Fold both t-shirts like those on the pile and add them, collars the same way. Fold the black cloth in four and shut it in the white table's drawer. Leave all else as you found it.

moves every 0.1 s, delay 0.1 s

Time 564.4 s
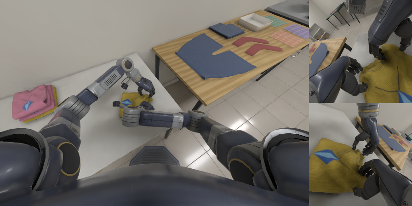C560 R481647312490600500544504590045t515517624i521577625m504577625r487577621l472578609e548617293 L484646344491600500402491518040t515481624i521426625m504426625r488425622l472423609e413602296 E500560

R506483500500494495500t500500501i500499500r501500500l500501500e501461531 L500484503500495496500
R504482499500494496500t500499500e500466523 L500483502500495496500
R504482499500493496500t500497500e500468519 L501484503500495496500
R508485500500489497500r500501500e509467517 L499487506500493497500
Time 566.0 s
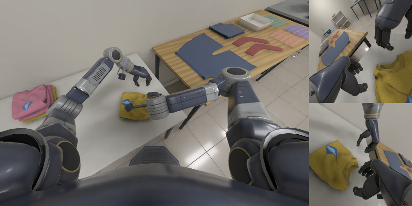C560 R494631315500600500490500599043t515518624i521576625m504575625r488576621l472578609e571580313 L480631354500600500402500482039t515480624i521426625m504426625r488426622l472424609e408599294 E500560

R471502499500504500500t500504500i500496500m500496500r500496500e466502506 L481503494500503500500t500499500i500500501m500499500
R470502499501504500500t500506499m500499500 L480503494500504500500t501490498i500505499m500503499
R472502499501504500500t500501500 L481503494500504500500t499505501i500500501m500501500
R472502499500504500500t500505499i500497500m500499500 L482503494500504500500i500501500
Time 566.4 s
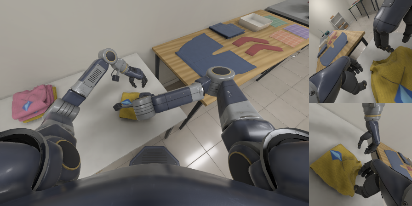C560 R483632315500600500496500600032t515524624i521571625m504571625r488571621l472573609e558581315 L472633352500600500401500486030t516473624i521429625m504428625r488428622l472426609e405601290 E500560

R472502499500504500500t500499500i500499500e468501499 L482503494500504500500i500499500m500500501
R472502499500504501500t500504500i500498500e469499498 L482503495500504500500
R472502499500504501500t500497500i500501500 L482503495500504501500
R472502499500504500500t500498500 L482503494500503501500
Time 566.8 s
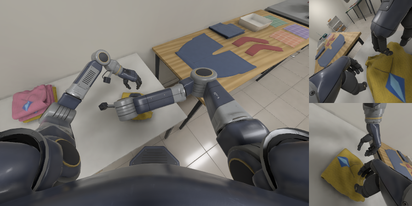C560 R470634315500600500502500600029t515526624i521569625m504570625r488570621l472573609e543582315 L464634350500600500400500492033t515477624i521430625m504429625r488428622l472426609e402602286 E500560

R473502499501504500500 L482503494500503500500
R473503499501505501500 L482504494500504500500e493498493
R479508499500504501500 L486508496500503500500
R487514500500502500500 L491513497500502500500
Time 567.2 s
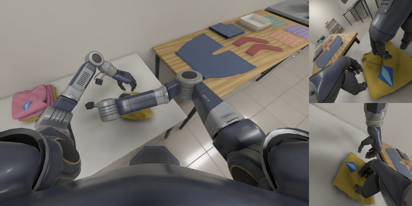C560 R458635315500600500509500600031t515524624i521570625m504570625r488570621l472573609e530583312 L456636348500600500400500498033t515477624i521430625m504429625r488428622l472426609e399602283 E500560

R491517500500502500500 L494516497
R492517500501502501500e491505495 L494516497500501501500
R495514499501501501500e494504496 L496513498
R499510499e498503498 L499510498
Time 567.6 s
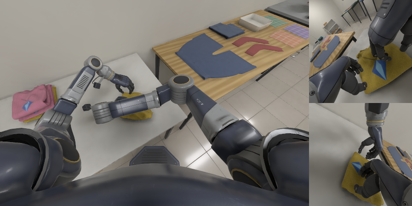C560 R452642315500600500512500599031t515524624i521570625m504570625r488570621l472573609e524585309 L452643347500600500400500500033t515477624i521430625m504429625r488428622l472426609e399605280 E500560

R501509499 L501508499
R501509499 L502508499
R501509499 L502508499
R501509499t500499500m500501500r500499500l501499500 L501508499
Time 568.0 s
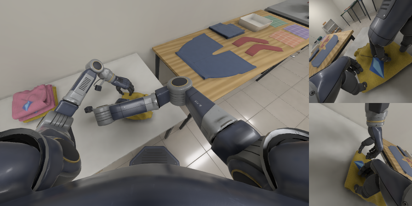C560 R452647315500600500513500599031t515524624i521570625m504570625r488570621l472573609e524587308 L451647347500600500400500500033t515477624i521430625m504429625r488428622l472426609e400606279 E500560

R501508499t500503500i500498500m500499500r500495500l501494500 L501508499
R501508499t501508499i500496499 L501508499
R501506499t501510498i500495499m500498500l500496500 L501505499
Rt500506499m500498500r500498500l500498500
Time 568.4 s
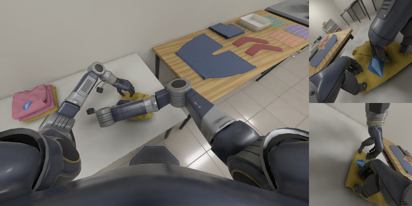C560 R452651315500600500512500599027t515527624i521568625m504569625r488567621l473568609e524589307 L452651347500600500400500500033t515477624i521430625m504429625r488428622l472426609e401608279 E500560

Rt500501500i500499500r500498500l500498500
Rt499497501r500497500
Rt499496501i500501501l500498500
R501500499 L500501499
R501501499
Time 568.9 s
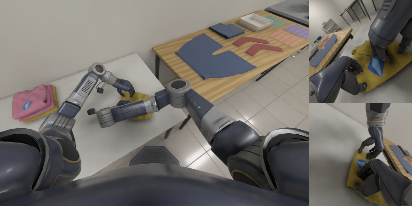C560 R452652315500600500513500599022t515530623i521566625m504568625r488563621l473565609e524590307 L452652347500600500400500500033t515477624i521430625m504429625r488428622l472426609e401608279 E500560

R501502499r500499500l500499500 L501501499t501500500
Rt500498501 L501502499
R501501499
R501501499 L501501500
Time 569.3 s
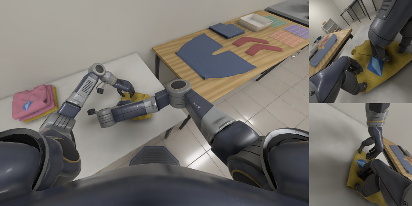C560 R452652315500600500513500599024t515528624i521566625m504568625r488563621l473564609e524590307 L451652347500600500400500500033t516478624i521429625m504429625r488428622l472426609e401608279 E500560

R501502499m500499500r500499500 L501501500
Rl500499500 L501502499i500499501
Lt499499500
R501502499r500499500
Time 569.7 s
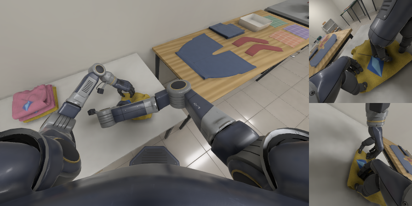C560 R452652315500600500513500599024t515527624i521566625m504567625r488562622l473563609e524590307 L452653347500600500400500500033t516478624i521429625m504429625r488428622l472426609e401608279 E500560

hold
hold
Li500499500
hold
hold
R501501499 Lm499499500
Lt499499500
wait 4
Lm501500501
Rt500502500i500499500 Lt500496500i500503500m501503501r500504500l500503500
Rt501512497i500494499m500496500 L501502500t500495500i500506500m500505500r500505500l500505500
R501502499t502524492i500488497m500493499 Lt500495500m500506500r500505500
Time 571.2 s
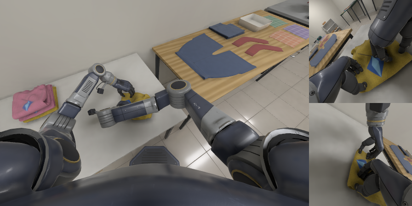C560 R452653315500600501513499599024t515528624i521565625m504567625r488562622l473563609e524590307 L452653347500600500400500500032t515477625i521430626m504429626r488429622l472427609e401608279 E500560

Rt504532486i500482494m500490497r500498500l500499500 L500502499t500495500i500506500m500506500r500505500l500505500
Rt503525488m500491497r500497500l500498500 Lt500494500i500506500m500505500r500505500l500505500
R500502498i499485494m500492497l500497500 Li500507500m500506500r500505500l500506500
R500503498t503519491r500497500 Lt500494499i500507499m500506499r500505500l500506500
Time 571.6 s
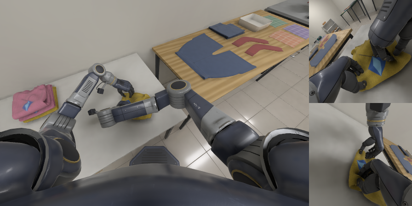C560 R452653315500600501513499599002t516544620i522560624m504561624r488560622l473562609e524590307 L452653347500600500400500500022t515473625i521436626m504436626r488436622l472433610e401608279 E500560

Rt503520490i499484494m501492497l500498500 Lt500493499i500508499m500506499r500505500l500506500
Ri499483494r500497500l500498500 L500503499i500508499m500506499r500506500l500506500
Rt503520490m501491497 Lt500494500m500505500r500506500l500506500
R501503499 Lt500499499i500506499m500505500r500506500l501506500
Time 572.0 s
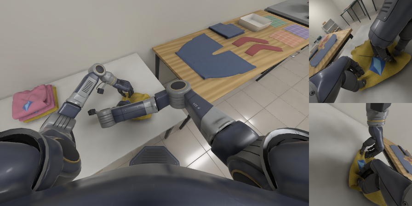C560 R452653315500600501513499599001t516544620i521560625m504561624r488558622l472559609e523590307 L452653347500600500400500500012t515468625i521442626m504442625r488442622l472441610e401608279 E500560

Rt503521489i500482493m500491497r500497500l500499500 Lt500499499i500502499m500505500r500506500l501506500
Rt503522489l500499500 Lm500506499r500506500l500506500
Rm500491497 Lm500507499r500505499
Ri499482493l500499500 Lt500493499i499504499m500503499r500502499l500501499
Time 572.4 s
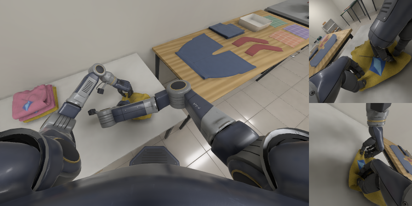C560 R452653316500600501513499599001t516544620i521560625m504560624r488557622l472558609e523590307 L452653347500600500400500500010t515470625i521444626m504445626r488450622l472448610e401608279 E500560

R500502498i498481493r500497499l500499500 Lt502479494i499511496m501505497
Rt503523488m500490496l500499500 Lt503467487i499518493m501509495
Rl500499500 Lt504465483i499520491m501511494r500501500l500501500
Ri500480492
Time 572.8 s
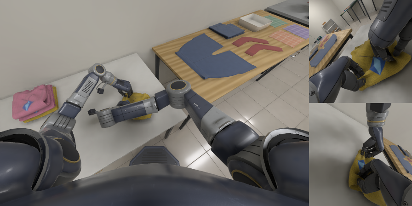C560 R452653315500600501513499599000t516544621i520560625m504559625r488556622l472556609e523590307 L452653347500600500400500500003t516464624i522446625m504446626r488452621l472450609e401608279 E500560

Rt504524488m501490496r500498500l500499500
Lt505468484i500520491m501512494
Rr500497499 Li501521491
Rm501489496l500499500 Lt505468484
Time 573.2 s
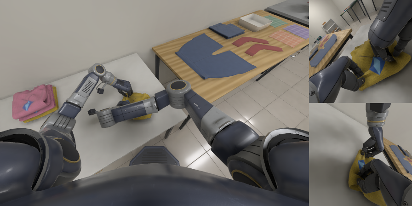C560 R452653316500600501513499599000t516544621i521560626m504559625r488555622l472555609e523590307 L452653347500600500400500500002t514463623i519446625m504447626r488453621l472451609e401608279 E500560

L500503499t504467484
R501503498t503525487i499479491
Lm500512495
Rm500489495
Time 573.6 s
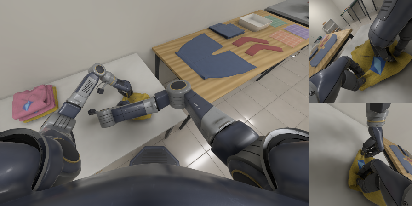C560 R452653316500600501513499599000t517544621i524559626m504559626r487554622l472554609e523590307 L452653347500600500400500500002t516463624i522446626m505447626r488453621l472451609e401608279 E500560

Ri495480492r500498500l500499500 Lm500513494
R500502498 L499502499i497521491
Rr500498500
R501503498t503526487i498478491m501489495 L500503499t504466483
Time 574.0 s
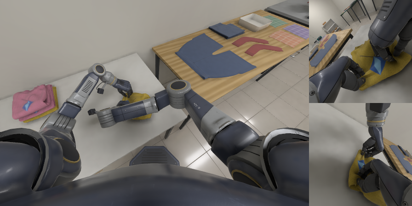C560 R452653315500600501513499599000t516544621i521560626m503558625r487553622l472554609e524590307 L452653347500600500400500500001t516464624i522447626m504448626r488453621l472451609e401608279 E500560

Li497522490
Lt504465483m501513494
Rt502526486r500498499l500499500
hold
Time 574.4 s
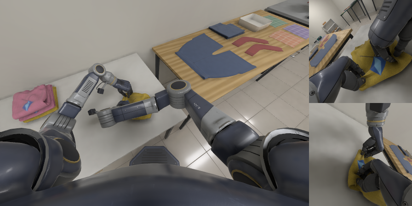C560 R452653316500600501513499599000t518544622i525559626m504558626r487553622l472553609e523590307 L452653347500600500400500500001t516464624i522447626m502449626r488453621l472451609e401608279 E500560

Lt504464482i497522489
L499503499m504512494
hold
hold
Li498523490
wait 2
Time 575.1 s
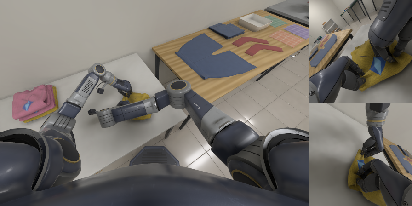C560 R452653316500600501513499599000t518544622i525559626m504558626r487552622l472552609e523590307 L452653347500600500400500500000t516464624i521448626m502450626r488453621l472451609e401608279 E500560

R500503498499500500500 Lt504463482i498523489
R499501498 L498501500
R498494497499499500500 L496495500500499500500
R497488497499498500500 L494489499500498500500t504463482
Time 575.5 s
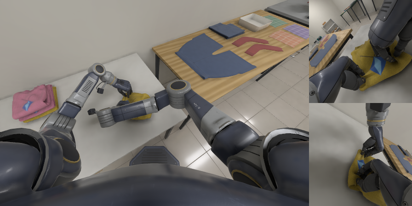C560 R452652315500600500513500599000t518544622i525559626m504558626r487552622l472552609e523590307 L451652347500600500400500500000t516464624i521447626m501450626r488453621l472451609e401608279 E500560

R497485498499497500500m501489495 L494485499500498500500m504513493
R498485499 L495485499500498501500
R499485499500498500500t501527486 L496485499500497501500
R499486499500498500500r500499500 L496486499500497500500
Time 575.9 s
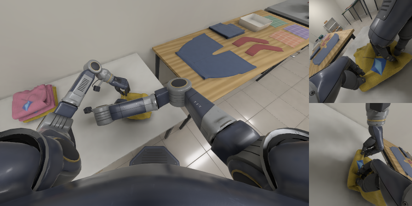C560 R451646315501600499510501600000t518544622i525559626m504558626r487551621l472552609e523588307 L449646347500600500400500497000t516463625i522447626m501450627r488453621l472451609e399607278 E500560

R499486499500498500500 L496486500
R498486499500497501500i494478491m500488495e501490504 L496486500500498500500
R497486499500497501500t501527485 L494486499500497500500
R496486499500497500500i497476490 L493485498500496500500
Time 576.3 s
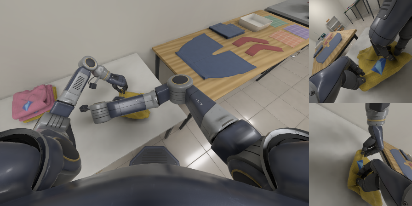C560 R449640315500600499505501600000t515545622i516560626m503556625r487550621l472552609e523584309 L446640347500600500400500493000t516463625i522447626m501450627r488453621l472451609e397605278 E500560

R496486498500496500500r500499500l500499500 L492485498500496500500
R496485499500496500500 L492486498500497500500
R497485499500496500500m501492496 L493486498500497500500e493492499
R497486499500496500500t501525486 L493485499500496500500
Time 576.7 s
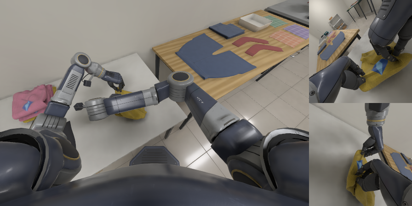C560 R447634314500600499500501600000t519547621i527558626m503553624r487550621l472552609e523582310 L443634346500600500401500488000t516463625i522447626m501450627r488453621l472451609e396604277 E500560

R496486499500497500500 L492485499500496500500
R496486498500497500500 L492485498500496500500
R496486499500496500500l501499500 L492485498500496501500
R497487499500496500500 L494487498500497501500
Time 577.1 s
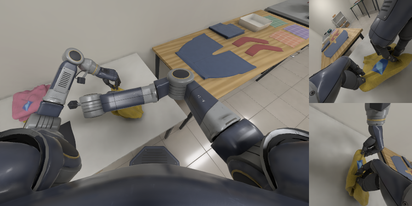C560 R445628314501600499494501600000t519547621i527558626m504552624r487549621l472551609e522578310 L438627346500600500402500481000t516463625i522447626m501450627r488453621l472451609e392601275 E500560

R499492499 L497493499
hold
hold
hold
hold
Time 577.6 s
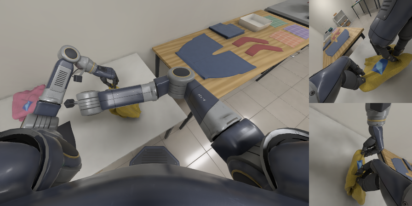C560 R445626314501600499492501600000t519547621i527558626m504552624r487549621l473551609e522577310 L437626346500600500402500480000t516463625i522447626m501450627r488453621l472451609e392600275 E500560

hold
B497505500
B489516500
B481529499
R496499495501500500500 B475539499
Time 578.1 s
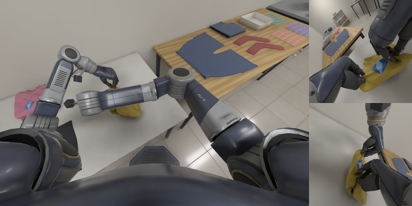C560 R444626314500600499492501600000t519547621i527558626m504552624r487549621l473551609e521577310 L436626345499600499402499480000t516463625i522447626m501450627r488453621l472451609e391600274 E500560

B472542499
B474539500
B480531500
B488518499
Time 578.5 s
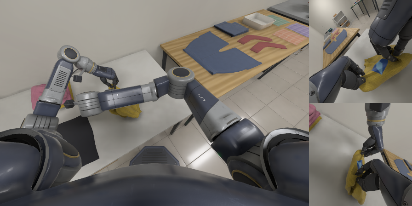C560 R445626315501600500492500600000t519547621i527558626m504552624r487549621l473551609e525577313 L438626346500600500402500480000t516463625i522447626m501450627r488453621l472451609e395600277 E500560

hold
hold
L503499500500500500500
hold
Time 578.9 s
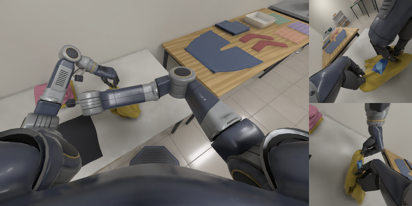C560 R445626315500600499492501600000t519547621i527558626m504552624r487549621l473551609e522577310 L438626346499600500402499480000t516463625i522447626m501450627r488453621l472451609e391600275 E500560

hold
hold
hold
hold
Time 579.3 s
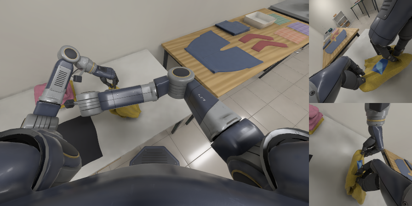C560 R445626314500600499492501600000t519547621i527558626m504552624r487549621l473551609e522577311 L437626346500600500402500480000t516463625i522447626m501450627r488453621l472451609e392600275 E500560

hold
L501499499
hold
R498501498500499500500 L497501497500499500500
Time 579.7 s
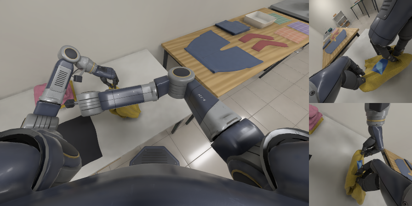C560 R444626314500600499492501600000t519547621i527558626m504552624r487549621l473551609e522577310 L437626346500600500402500480000t516463625i522447626m501450627r488453621l472451609e392600275 E500560

R493506497500497500500 L489505496500496500500
R489510495501495500500 L483509494501494500500
R487510494501495500500 L481510493501493500500
R486509494500495501500 L481509493500494500500
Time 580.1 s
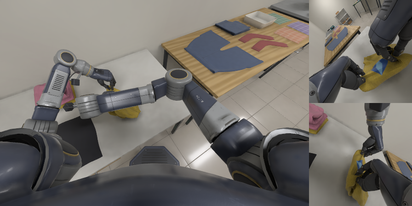C560 R441629313501600500487500599000t519547621i527558626m504552624r487549621l473551609e520578309 L432629344500600500404500474000t515463625i522447626m501450627r488453621l472451609e391602271 E500560

R487509495500495501500 L482509494500494500500
R488511496500495500500 L483511494500494501500
R489513495500496500500 L484513493500494501500
R490514494500496501500 L485513493500494500500
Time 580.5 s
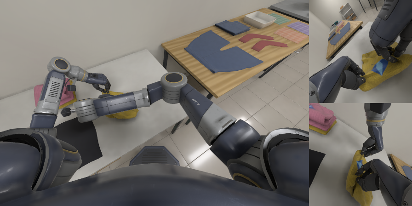C560 R435634312501600500480500598000t519547621i527558626m504552624r487549621l473551609e516580307 L423634342500600500406500465000t515463625i522447626m501450627r488453621l472451609e391606264 E500560

R491514494500496501500e494503495 L486513492500494500500e500505486
R491514494500496500500 L486514493500494501500e500505486
R490514495500496500500 L486514493500494500500e502507487
R491513495500497500500 L487513493500495500500e503507488
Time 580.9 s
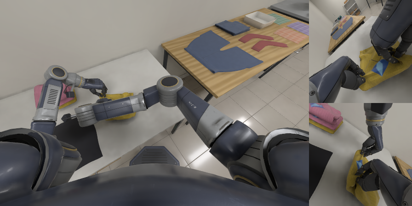C560 R430640310500600500474500597000t519547621i527558626m504552624r487549621l473551609e513582304 L417640339500600500410500456000t515463625i522447626m501450627r488453621l472451609e391609258 E500560

R494510496500498501500 L490510494500496501500e502504491
R495508496 L493508495500497501500
R496507496501499500500 L494507495500498500500
R496507496500499500500r500499500 L494507495500498500500
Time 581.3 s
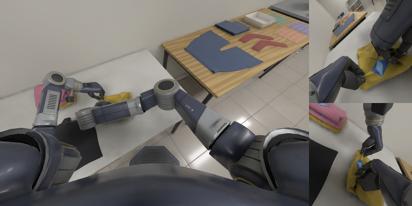C560 R426646308500600500471500596000t519547621i527558626m504552624r487549621l473551609e510584301 L412646336500600500413500451000t515463624i522447626m501450627r488453621l472451609e393612253 E500560

R495507495500498500500 L493507496500497500500
R495507496 L493507496
R496507496 L493507495500498500500
R497506497500499501500 L495506496500498500500
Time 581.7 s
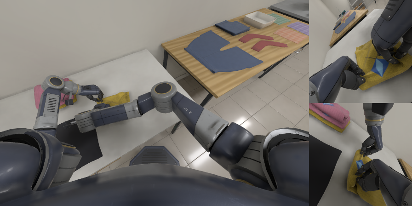C560 R424649307500600500470500595000t519547621i527558626m504552624r487549621l473551609e509586300 L409649335500600500414500448000t515463624i522447626m501450627r488453621l472451609e394613251 E500560

hold
hold
R501500499 L501499499
hold
Rt500521488i492480491m501495497r500502501l499502501 Lt504467485i497521491m503511494r499498501l500498501
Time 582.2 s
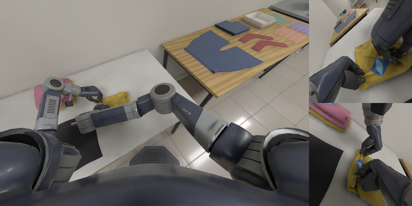C560 R423650306500600500469500595000t519547621i527558626m504552624r487549621l473551609e508586299 L408650334500600500415500447000t515463624i522447626m501450627r488453621l472451609e394614250 E500560

Rt498504497i494491496m501506500r499512501l498511502 Lt502485494i499502499m502498498r499492501l497491502
R501499499t497480503i497508499m500519501r499522502l498519501 Lt500509500i499485500m501482500r499480502l498480502
Rt498470504i500515499m500523502r500523500l500520500 Lt500520500i499478500m502475501r500474500l500477500
Rt498469503i499518499m500518501r501514499l501516499 Lt500523500i499479498m502478499r501483500
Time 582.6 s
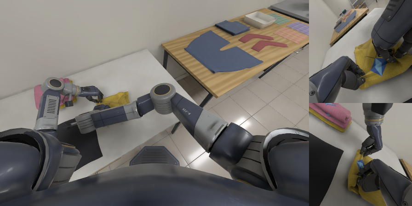C560 R423650306500600500469500595001t517544621i522560626m504559624r486560623l471561611e508586299 L408650334500600500415500447004t515462624i521444627m502444626r487444622l470441611e394614250 E500560

Rt499484500m500508500r501509499l502510499 L501499499t500515500m502489498r501491499
Rt500495500i500504500l501506499 Lt500504500i500495499r500495499l501494499
Rt500501500i500499500
Ri500499500 Li500501500
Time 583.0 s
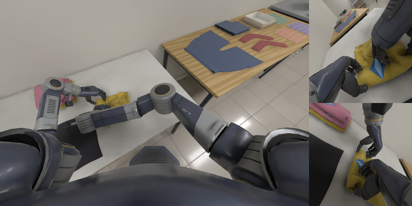C560 R424650306500600500469500595046t515516624i521578625m504576625r487576622l472578609e508586299 L408650334500600500415500447045t515484624i521423625m504423625r487426622l472424610e394614250 E500560

Ri500499500 Lr500499500
hold
R500498499
L500498499
hold
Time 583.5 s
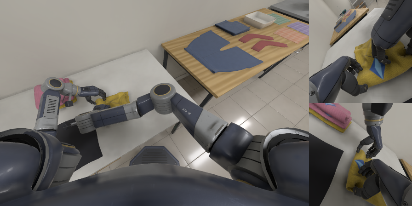C560 R423650306500600500469500595044t515518624i521576625m504576625r487577622l472579609e508586299 L408650334500600500415500447044t515483625i521424625m504423625r487423621l472421609e394614250 E500560

hold
R501499499 L501499498
R501495499 L500495498
R501488499500501500500 L500488499501501501500
R501483499500502500500 L501482499501502501500
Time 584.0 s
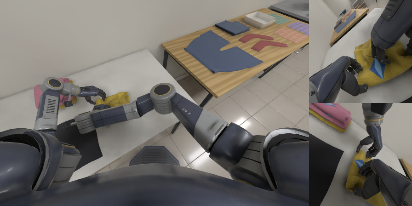C560 R423649306500600500469500595044t515518624i521576625m504576625r487577622l472579609e508586299 L407649334500600500415500447044t515483625i521424625m504423625r487423621l472421609e394614249 E500560

R502481499 L501481499500503500500
R502481499500501500500e498489503 L501481499
R501481499500502499500 L501481499500502500500
R507483501500504499500 L506483502500504500500
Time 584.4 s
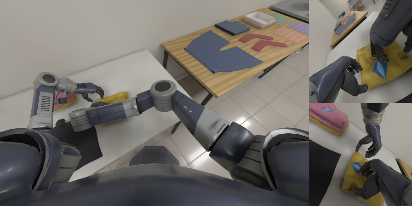C560 R424642306500600500471500596044t515518624i521576625m504576625r487577622l472579609e508583300 L407642334500600500414500450044t515483625i521424625m504423625r487423621l472421609e392611251 E500560

R522489505500507500500 L516488510500507500500
R533492509500510500500 L524492516500508500500e496490523
R536493510500511500500e521500514 L527493518500509500500
R536493509500512500500e522499513 L526493517500509500500
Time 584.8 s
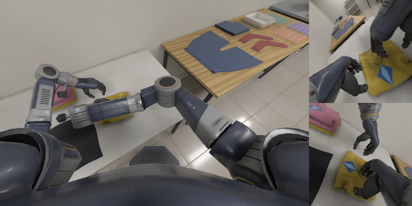C560 R432636309500600500481500598044t515518624i521576625m504576625r487577622l472579609e513581304 L413636338500600500409500458044t515483625i521424625m504423625r487423621l472421609e390607258 E500560

R536493509500512500500 L526493517501509500500
R535494509500511499500 L526493517501509500500
R535494509500511499500 L527492517500509500500
R536494509500511500500e521501508 L527492517500509500500
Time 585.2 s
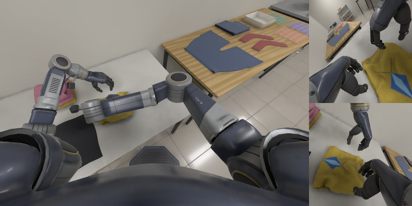C560 R447633313500600500499500600044t515518624i521576625m504576625r487577622l472579609e522582309 L424633346500600501404500471044t515483625i521424625m504423625r487423621l472421609e391603269 E500560

R536493509500512500500e522499508 L526493517501509500500
R529494507500509499500 L521494513501507500500
R514497503500504499500 L511497506
L503499500500501500500
